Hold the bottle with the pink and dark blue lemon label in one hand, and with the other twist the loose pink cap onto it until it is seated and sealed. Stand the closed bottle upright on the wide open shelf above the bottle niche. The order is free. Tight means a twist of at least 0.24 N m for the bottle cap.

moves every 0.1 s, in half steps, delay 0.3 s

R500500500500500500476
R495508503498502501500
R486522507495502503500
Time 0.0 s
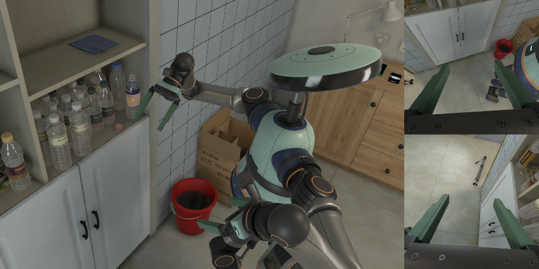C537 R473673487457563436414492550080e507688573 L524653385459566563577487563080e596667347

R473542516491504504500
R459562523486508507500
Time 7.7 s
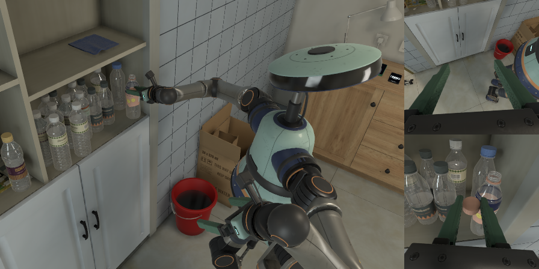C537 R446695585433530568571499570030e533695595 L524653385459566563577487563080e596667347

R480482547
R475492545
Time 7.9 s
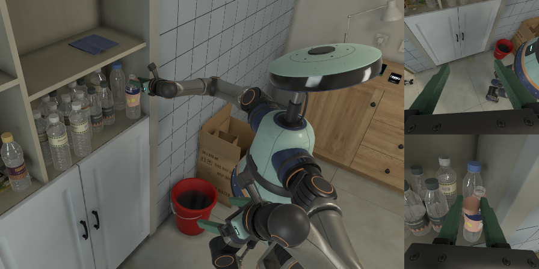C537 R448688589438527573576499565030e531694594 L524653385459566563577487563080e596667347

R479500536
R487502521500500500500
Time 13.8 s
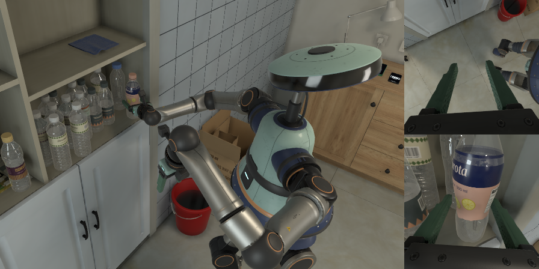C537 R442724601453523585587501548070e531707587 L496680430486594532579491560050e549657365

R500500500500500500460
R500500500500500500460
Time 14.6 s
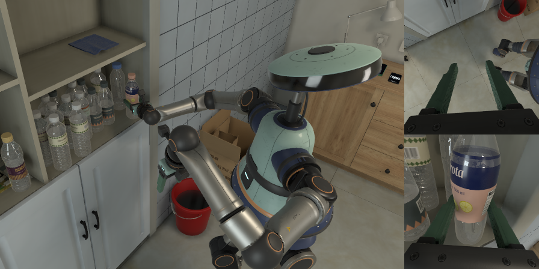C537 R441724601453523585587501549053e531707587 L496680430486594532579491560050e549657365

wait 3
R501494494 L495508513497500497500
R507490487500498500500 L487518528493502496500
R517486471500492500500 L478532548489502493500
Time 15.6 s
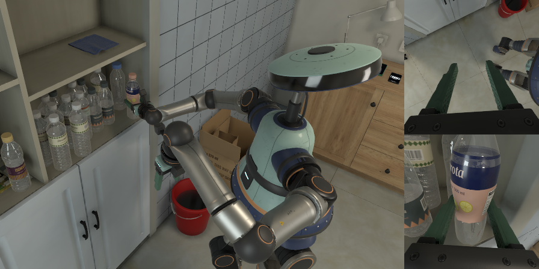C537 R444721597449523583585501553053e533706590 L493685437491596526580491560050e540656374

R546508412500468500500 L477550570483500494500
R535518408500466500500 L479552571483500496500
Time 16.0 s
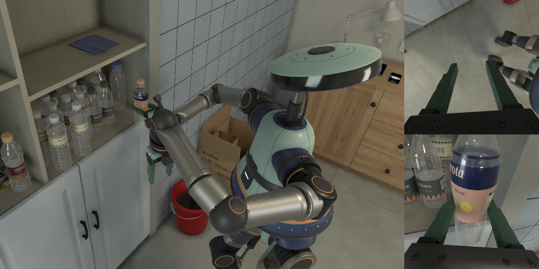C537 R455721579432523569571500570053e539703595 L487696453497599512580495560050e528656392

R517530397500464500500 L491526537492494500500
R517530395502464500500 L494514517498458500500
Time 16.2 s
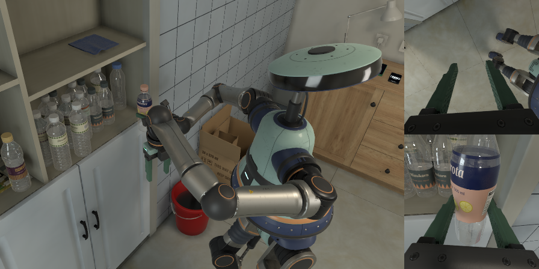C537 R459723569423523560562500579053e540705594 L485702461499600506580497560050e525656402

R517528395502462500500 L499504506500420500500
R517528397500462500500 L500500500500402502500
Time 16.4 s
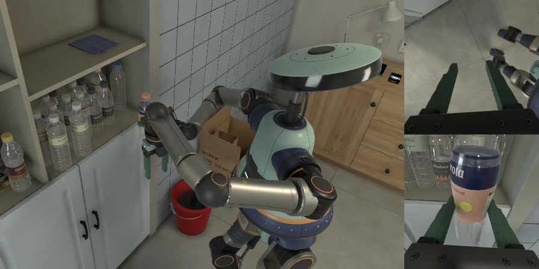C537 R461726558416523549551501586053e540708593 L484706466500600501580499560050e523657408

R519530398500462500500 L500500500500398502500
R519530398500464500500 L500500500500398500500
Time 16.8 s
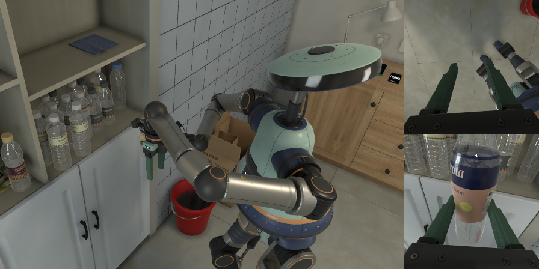C537 R465732535406522524525500597053e541715588 L483707467500600500533500594050e523656409

R521530396500462500500 L500500500500396500500
R521530396500462500500 L499500498500398502500
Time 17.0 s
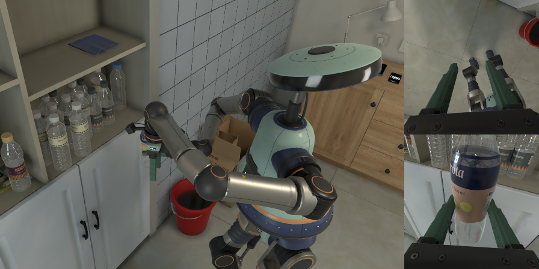C537 R467736524403522512512500599053e541719586 L483707467500600500495500600050e524654409

R523528397500462500500 L500500500500398502500
R523526398500464500500 L502500500500398500500
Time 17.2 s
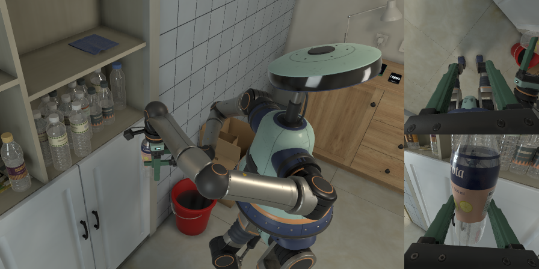C537 R469739513403522498498500600053e541722583 L483707467500600500458500591050e524653409

R523526398500464500500 L500500500500398500500
R524520403500462500500e479508476 L498500500500398500500
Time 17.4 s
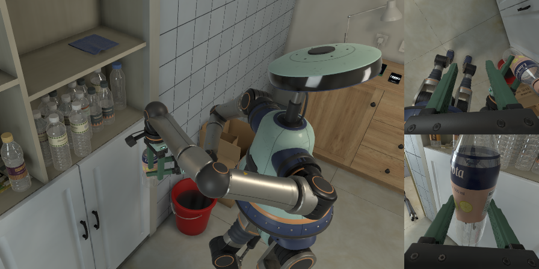C537 R471742501404522485484499599053e540724580 L483707467500600500427500568050e524652409

R524508411500462500500 L500500500500406500500
R521500421500464498500 L500498500500440500500
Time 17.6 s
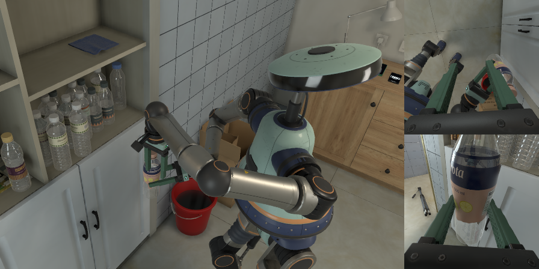C537 R474745490407522472471499596053e539727576 L483707467500600500407500536050e525651409

R519494431500468498500
R513494448500476500500 L500500500
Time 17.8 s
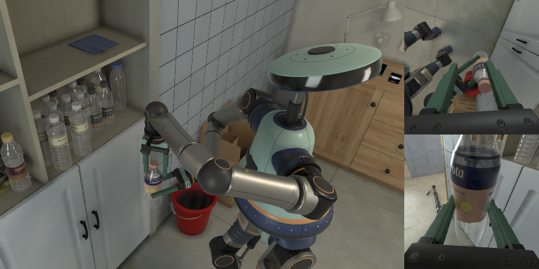C537 R477747480411522459458499591053e537727574 L483707467500600500400500499050e525649409

R508496467498484500500 L500502500500500500500
R506498485
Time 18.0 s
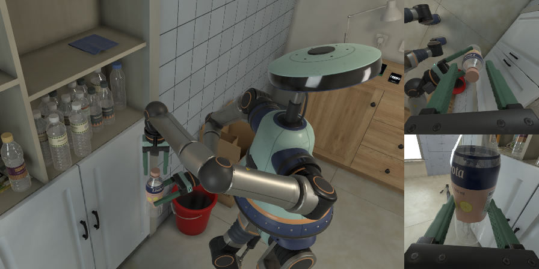C537 R479747471418523448447499585053e534726573 L483706467500600500402500482050e525649410

R503498497500498500500 L500500500
hold
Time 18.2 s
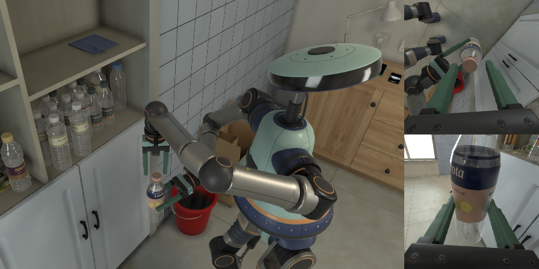C537 R480746466422523442440499580052e533726572 L483707467500600500402500482050e525649410

hold
L501506502500494500500
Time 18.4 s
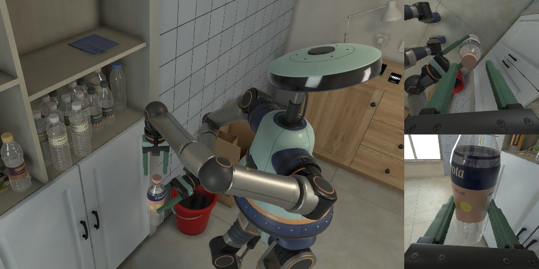C537 R481746465423522440438500579052e532726572 L483707467500600500402500482050e525649410

L503512503500488500494
L507518504500482500500
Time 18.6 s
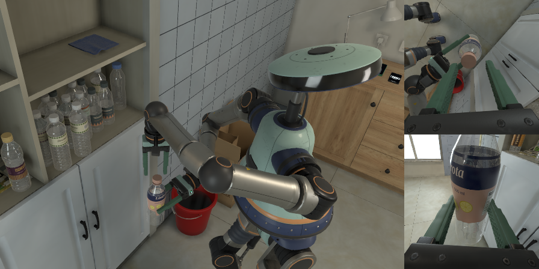C537 R481746465423522440438500579052e532726572 L483707467500600500402500482050e525649410

L507522504500478500500
L505526503500482500500
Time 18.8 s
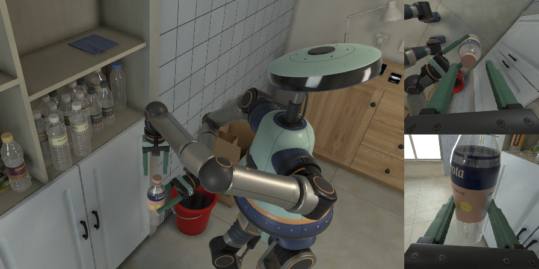C537 R481746465423522440438500579053e532726572 L483708467500600500402500479050e525649410

L501528502500490500500
L501522502
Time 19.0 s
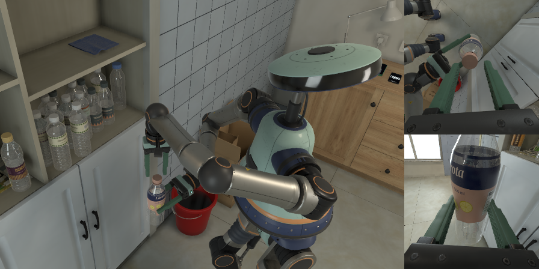C537 R481746465423522440438500579053e532726572 L484710468500600500404500472044e525650409

L501516502
hold
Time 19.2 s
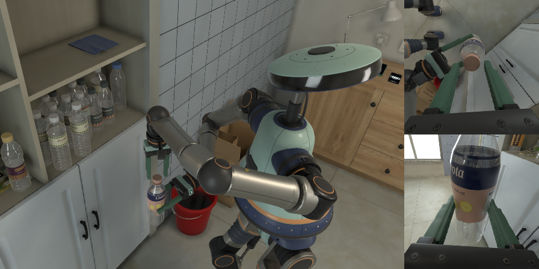C537 R481746465423522440438500579053e532726572 L484713468500600500406500466044e525651409

hold
L500500500500500500460
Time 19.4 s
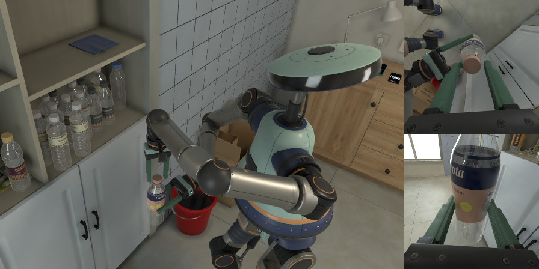C537 R481746465423522440438500579053e532726572 L485715468500600500406500465044e524652409

L500500500500500500460
L500500500500500500460
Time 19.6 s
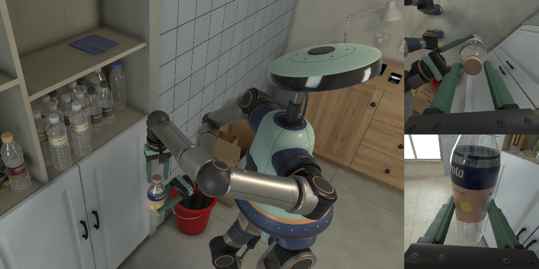C537 R481746465423522440438500579053e533726572 L485715468500600500406500465044e524652409

L500500500502500500466
R498500500
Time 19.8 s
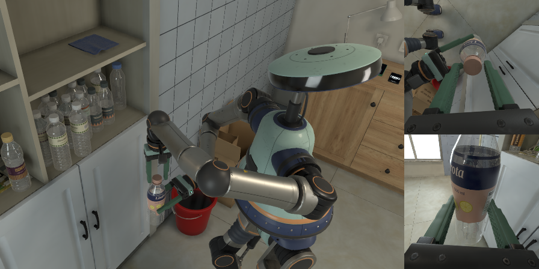C537 R481746465423522440438500579053e533726572 L485715468500600500406500465038e524652409

hold
hold
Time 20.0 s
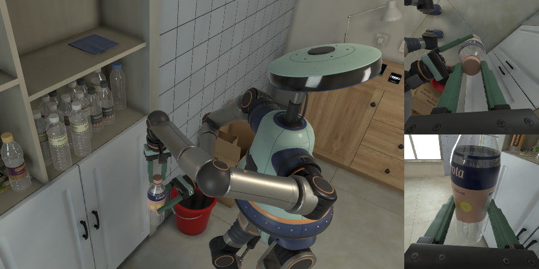C537 R481746465423522440438500579052e533726572 L484715468500600500406500465030e524652409

hold
L502500500500546500500
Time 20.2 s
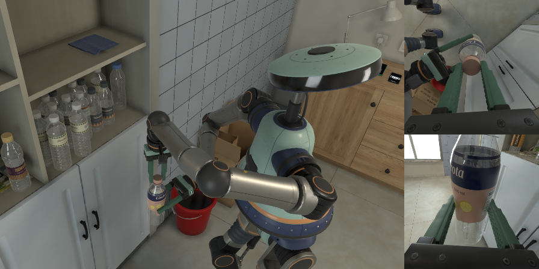C537 R481746465423522440438499579052e533726572 L484715468499600500406500465030e524652409

L502500500500592500500
L500500500500608498500
L500500500500610498500
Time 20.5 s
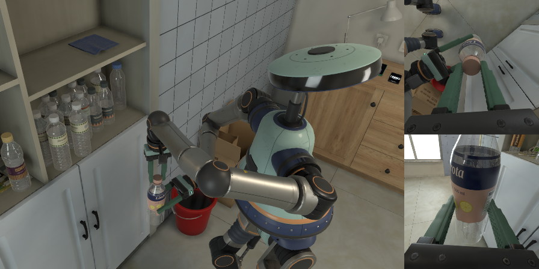C537 R481746465423522440438499579052e533726572 L484715468499600500405499469030e524652409

L500500500500612498500
L500500500502614499500
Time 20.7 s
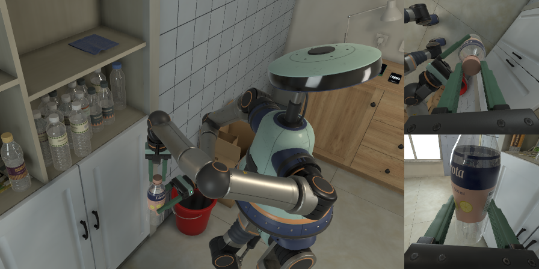C537 R481746465423522440439499579052e532726572 L485715468499600500400499509030e524654409

L500502502502614499500
L500500502502612499500
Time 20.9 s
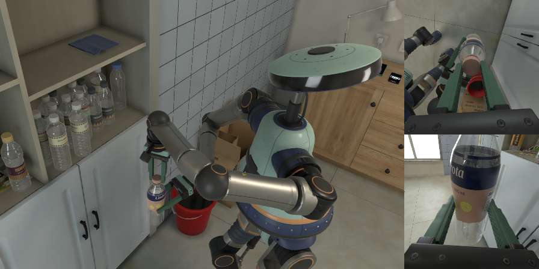C537 R480746465423523440439500579052e532726572 L485715468500600499412500547030e523655408

L500500502502612499500
L500500502502610499500
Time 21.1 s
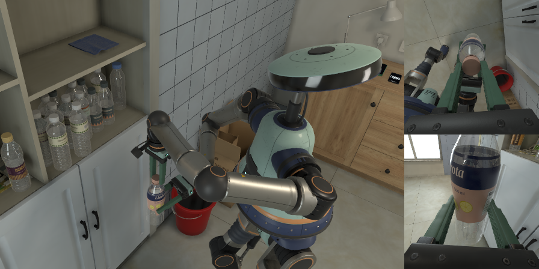C537 R480746465423523440439500579053e532726572 L485716468500600499439500579030e523657408

L500500502502614499500
L501500504503612497500
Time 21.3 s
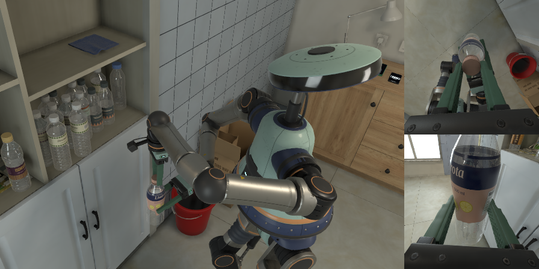C537 R480746465423523440439501579053e532726572 L485716468500600499477501597030e523658408

L501500504503612497500
L501502504503612497500
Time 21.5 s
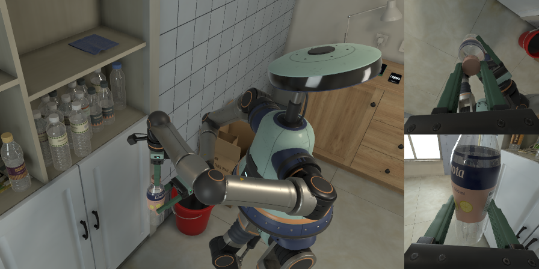C537 R480746465423523440439501579053e532726572 L485716468499600499518501598030e523659408

L501502504503610497500
L502500507503612497500
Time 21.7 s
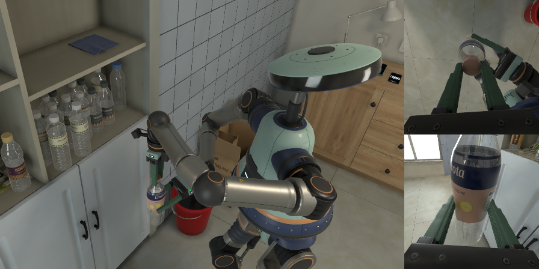C537 R480746465423523440439502579052e533726572 L484716468499600499557501582030e523660408

L502500507503612497500
L504502507501614496500
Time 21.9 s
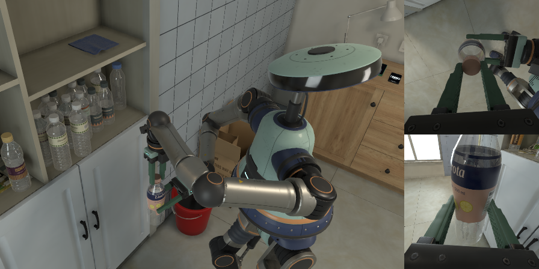C537 R481746465423522440439502579052e533726572 L484716468499600499586501552030e522661408

L505502505501612496500
L505502505501612496500
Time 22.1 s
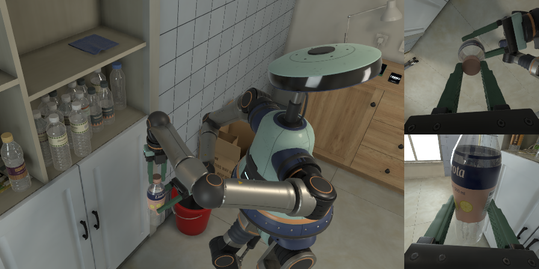C537 R481746465423522440439502579052e533726572 L484716468499600499599501513030e522662408

L505502505501610496500
L505502505501614496500
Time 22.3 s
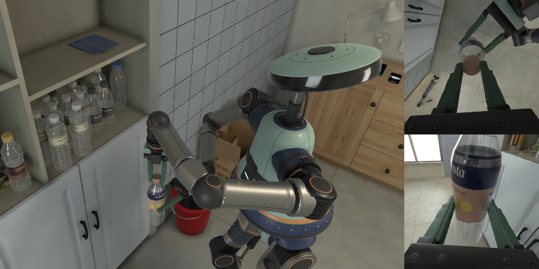C537 R481746465423521440439502579052e533726572 L484716468499600499596501471030e522663408

L505502503501612496500
L505502503501612496500
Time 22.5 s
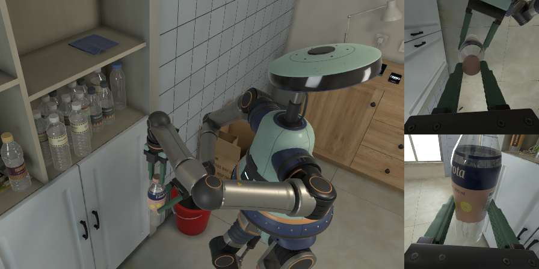C537 R481746465423521440439501579052e533726572 L484716468498600499576501435030e522663408

L503502503499612496500
L503502503499614496500
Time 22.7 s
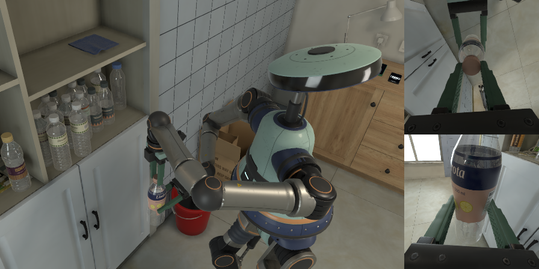C537 R481746465423521440438500579052e533726572 L484716468498600499543500410030e522664407

L503502503500614498500
L504502501500604498510
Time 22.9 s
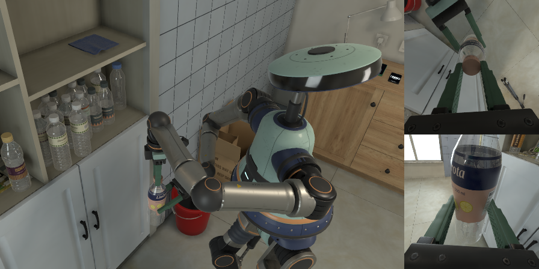C537 R481746465423521440438500579052e533726572 L484716468499600500503500400030e522665408

L504502499500566498500
hold
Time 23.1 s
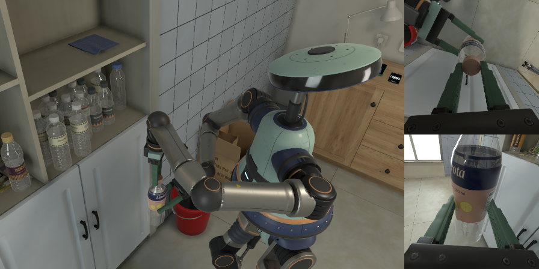C537 R481746465423522440438499579052e533726572 L484716468499600500461499408030e522665408

L500500500
L500500500500492500500
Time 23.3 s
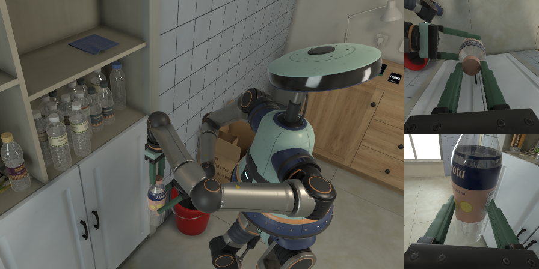C537 R481746465423522440438499579052e532726572 L484716468499600500432500427035e522666408

L500500500500454500500
L500500500500412500500
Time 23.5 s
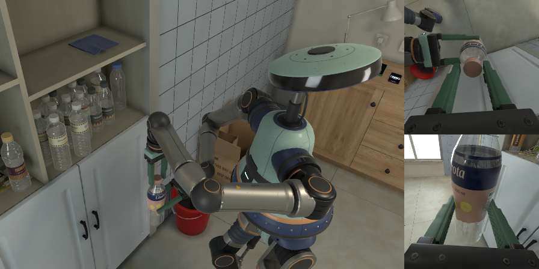C537 R481746465423522440438500579052e532726572 L485716468500600500429500430040e522666408

L500500500500392500500
L500500500500388500500
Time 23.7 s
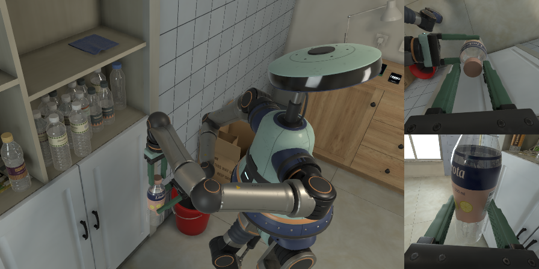C537 R481746465423522440438500579052e532726572 L485716468500600500433500426040e522666408

L500500500500388500500
L500500500500390500500
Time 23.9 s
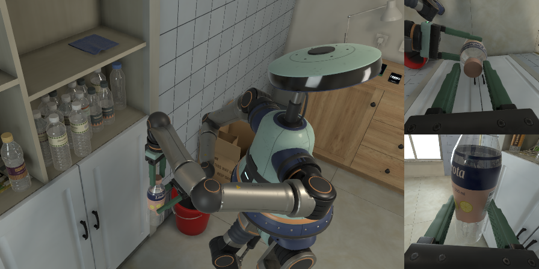C537 R481746465423522440438500579052e532726572 L485716468500600500465500406040e522665408

L500500500500390500500
L500500500500386500500e502486500
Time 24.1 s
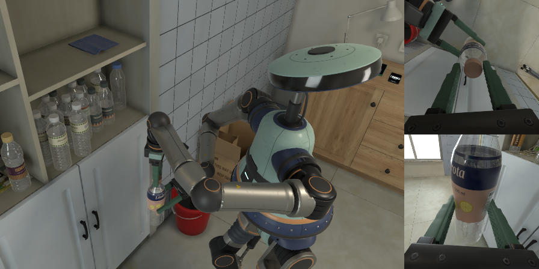C537 R481746465423522440438500579052e532726572 L485716468500600500507500400040e522665408

L500500500500386500500
L500500500500388500500
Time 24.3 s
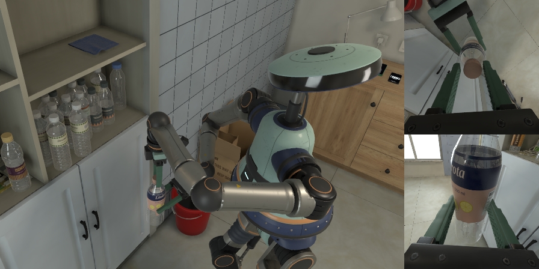C537 R481746465423522440438500579052e532726572 L485716468500600500546500411040e522664408

L500500500500390500500
L500500500500398500500
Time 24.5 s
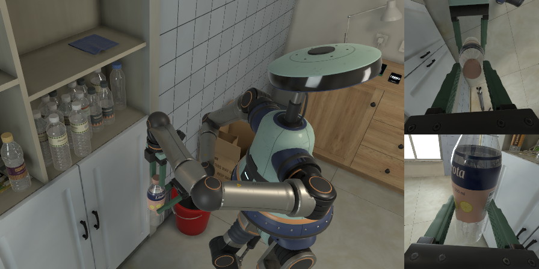C537 R481746465423523440438500579052e532726572 L485716468500600500579500439040e522663408

L500500500500436500500
hold
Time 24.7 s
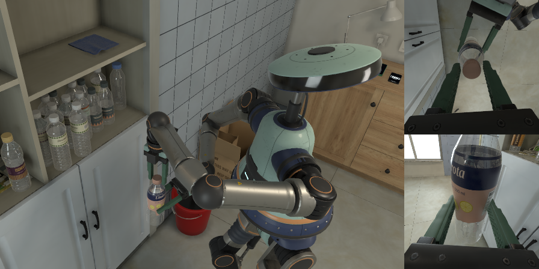C537 R481746465423522440438500579052e532726572 L485716468500600500597500476040e522662408

hold
L500500500500500500460
